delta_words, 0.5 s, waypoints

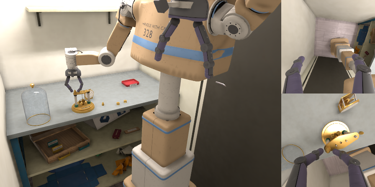R -397 564 1218, 0 100 0, 99 0 16, 24, tips 0 -20 146, 0 20 147. L 98 138 465, 0 100 0, -64 0 76, 126, tips 0 75 146, 0 -74 147. Base. Camera 1507, 2 43 90, 100 -4 0

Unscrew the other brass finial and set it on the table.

R right 1 down 6 cw 31 open 1t500501500i500499500 L right 0 tipaway 0 B500500500
